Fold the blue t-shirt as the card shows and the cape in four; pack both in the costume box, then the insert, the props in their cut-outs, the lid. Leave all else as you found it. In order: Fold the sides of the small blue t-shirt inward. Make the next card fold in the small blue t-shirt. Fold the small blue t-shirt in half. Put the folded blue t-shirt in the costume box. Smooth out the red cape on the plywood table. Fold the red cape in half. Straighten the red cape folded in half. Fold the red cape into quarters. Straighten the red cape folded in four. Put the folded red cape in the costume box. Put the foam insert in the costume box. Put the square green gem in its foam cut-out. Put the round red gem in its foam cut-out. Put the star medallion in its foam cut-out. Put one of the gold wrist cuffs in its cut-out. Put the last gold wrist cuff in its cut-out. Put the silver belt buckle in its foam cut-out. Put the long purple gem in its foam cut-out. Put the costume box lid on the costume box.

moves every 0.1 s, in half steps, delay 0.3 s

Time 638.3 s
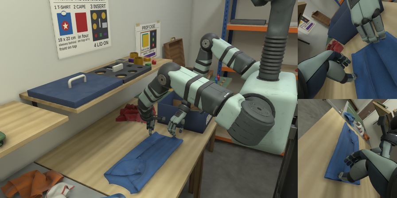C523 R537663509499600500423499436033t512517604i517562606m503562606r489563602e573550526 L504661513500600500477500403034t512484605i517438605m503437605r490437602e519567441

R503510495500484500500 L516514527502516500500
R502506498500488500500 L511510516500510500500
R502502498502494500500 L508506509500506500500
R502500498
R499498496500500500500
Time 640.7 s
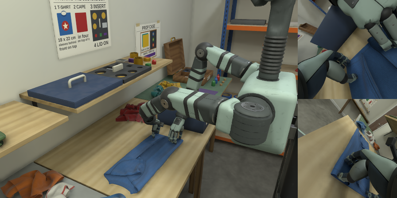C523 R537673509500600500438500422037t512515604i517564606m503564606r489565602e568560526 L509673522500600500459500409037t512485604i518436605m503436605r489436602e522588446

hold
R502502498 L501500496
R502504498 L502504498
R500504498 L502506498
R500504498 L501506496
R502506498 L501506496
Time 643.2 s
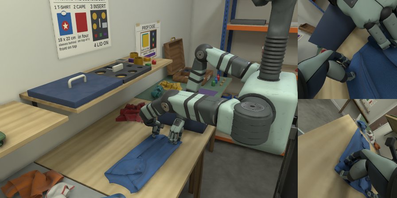C523 R537675509500600500437500422017t513529602i517556604m504560604r489558602e567562527 L509675523500600501459501409018t513473602i518443604m504440604r490442602e523591446

R502504500t500498501i500498500 Lt500503502i500501501
R502506500t500496502i500500501r500497500 Lt499504502i500500501r500503500
Rt499495502m500500501 L501506496t499505502
Rt499495502i500501501r500498500 Lr500503500
Lm500501501r500502500
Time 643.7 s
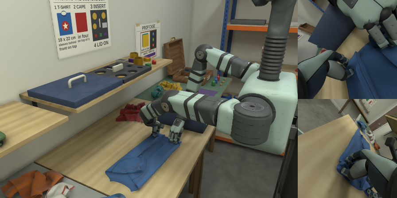C523 R537675508499600500438500422011t514531602i518553604m504556604r489554602e567563527 L509675523500600501459501409011t513470602i518447604m504444604r490447602e523591446

Rt500496502r500501500 L501508494t500504501i500498501m500500501r500499500
Rt500495502r500502500 Lr500496500
Rt500496501r500501500 Lt500502501r500498500
R504506499t500503499i500497499m500499500r500497500 L501506494t500496500i500501500m500501500r500502500
Rt501509497i500494498m500497499 Lt500491498i500504499m500503499
Rt501512496i500493498m500496499 Lt501489496i500506498m500504499r500503500
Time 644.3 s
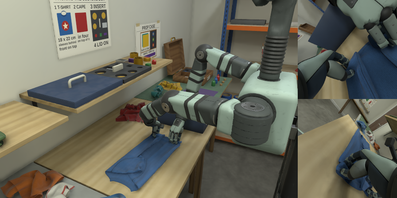C523 R537675508499600500437500422014t513528603i517553605m504556604r489554602e567562527 L509675523500600501459501409014t513472603i518448605m504444605r490447602e523591446

Lt501488496i500508498m500505499r500502500
Ri500494499
Rt501508498
R502506500t501508497m500498500r500499500 Lt501491496i499508497m500503499r500502500
Rt501509497i499493498m500497500r500498500 Lt501490496
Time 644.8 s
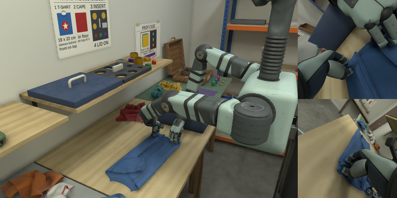C523 R537675508499600500437500422005t513534602i518551604m504554604r489550602e567562527 L509675523500600501459501409005t514466602i518449604m504448604r490450602e523591446

hold
L501508496i500507498
Ri500493498m500497500r500499500
Rt501510496m500497499r500499500
Li499508498
Ri500492497r500498500 Lr500501500
Lm500503499
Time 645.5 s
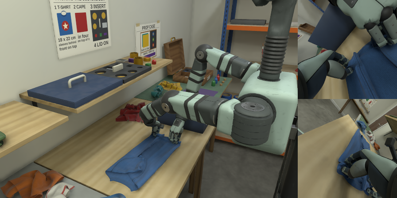C523 R536675508499600500438500422004t513534602i518549604m504551604r489548603e567563527 L509675523500600501459501409003t513465602i517450605m504449604r489452602e523591446

hold
Re517508523 Lt501489496r500501500
Re535510544
Ri499493498e542514549
Re544516546 Li500508497
Re544522544
R502506502e543524540
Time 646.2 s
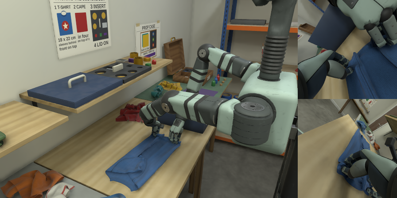C523 R536675508499600500437500422003t513534602i518549604m504551604r489547603e574563534 L509675523500600501459501409003t513465603i517451605m504450604r489453602e523591446

R502504502i500492497e530518527 L501506496
R502502502 L501504494
R502498500 L501500494500500500500
R502492500 L501494494
R502486498 L501486494
